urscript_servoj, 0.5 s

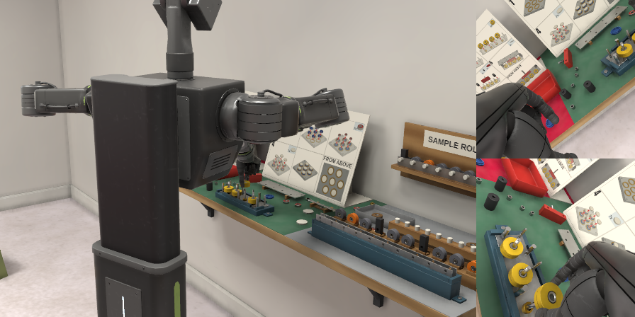R joints 88 9 -111 107 43 -71 97, 452 83 83, 0 -1 -100, 96 27 0, 18, tips 13 17 104, 12 57 106, 5 38 52, -8 36 47, -18 35 43. L joints 109 102 -117 126 76 -49 10, 402 379 151, 0 0 -100, -95 30 0, 25, tips 13 -13 105, 13 -65 105, 6 -36 62, -8 -34 56, -18 -32 50. Torso joints 721. Base. Camera -1005 -880 640, 80 54 -27, 56 -83 1
servoj([1.5413, 0.1543, -1.9337, 1.8621, 0.7437, -1.2409, 1.7004]) # right
rq_move(199) # right
set_thumb([0.013, 0.017, 0.104]) # right
set_index([0.012, 0.057, 0.106]) # right
set_middle([0.005, 0.038, 0.052]) # right
set_ring([-0.008, 0.036, 0.047]) # right
set_little([-0.018, 0.035, 0.043]) # right
servoj([1.8997, 1.7847, -2.0405, 2.2015, 1.3213, -0.8517, 0.1777]) # left
rq_move(176) # left
set_thumb([0.013, -0.013, 0.105]) # left
set_index([0.013, -0.065, 0.105]) # left
set_middle([0.006, -0.036, 0.062]) # left
set_ring([-0.008, -0.034, 0.056]) # left
set_little([-0.018, -0.032, 0.050]) # left
set_torso([0.721])
set_base([0.000, 0.000, 0.0000])

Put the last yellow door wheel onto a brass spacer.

servoj([1.5287, 0.1466, -1.9376, 1.8525, 0.7287, -1.2372, 1.7054]) # right
rq_move(246) # right
set_thumb([0.013, 0.023, 0.103]) # right
set_index([0.013, 0.051, 0.104]) # right
set_middle([0.005, 0.037, 0.056]) # right
set_ring([-0.008, 0.035, 0.050]) # right
set_little([-0.018, 0.034, 0.044]) # right
servoj([1.8990, 1.7848, -2.0417, 2.2005, 1.3220, -0.8497, 0.1764]) # left
rq_move(177) # left
set_little([-0.018, -0.032, 0.049]) # left
set_base([0.000, 0.000, 0.0002])
